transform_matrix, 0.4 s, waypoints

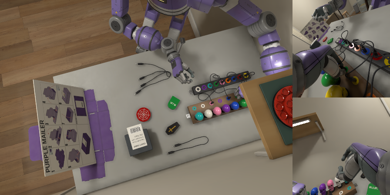R 353 299 185, 21 94 -27, 86 -5 51, 11, tips 17 29 107, 18 65 108, 6 44 74, -10 40 66. L 280 568 50, 10 1 -99, -34 94 -3, 4, tips 15 -33 124, 16 -60 126, 7 -45 63, -10 -43 56. Base. Camera 746 213 1181, -22 -9 -97, -40 92 1
right matrix: -0.461 0.862 0.212 0.353 0.338 -0.050 0.940 0.299 0.821 0.505 -0.268 0.185; gripper: 0.011; thumb: 0.017 0.029 0.107; index: 0.018 0.065 0.108; middle: 0.006 0.044 0.074; ring: -0.010 0.040 0.066
left matrix: -0.936 -0.338 0.101 0.280 -0.339 0.941 0.010 0.568 -0.099 -0.025 -0.995 0.050; gripper: 0.004; thumb: 0.015 -0.033 0.124; index: 0.016 -0.060 0.126; middle: 0.007 -0.045 0.063; ring: -0.010 -0.043 0.056
base: 0.000 0.000 0.000

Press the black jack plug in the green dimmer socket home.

right matrix: -0.461 0.862 0.212 0.353 0.338 -0.050 0.940 0.299 0.821 0.505 -0.268 0.184; thumb: 0.018 0.029 0.106; index: 0.019 0.065 0.108; middle: 0.006 0.043 0.073; ring: -0.010 0.040 0.065
left matrix: -0.936 -0.337 0.103 0.290 -0.339 0.941 0.001 0.572 -0.097 -0.034 -0.995 0.101; gripper: 0.012; thumb: 0.015 -0.027 0.124; index: 0.015 -0.067 0.125; middle: 0.006 -0.043 0.072; ring: -0.010 -0.040 0.065
base: 0.000 0.000 -0.001
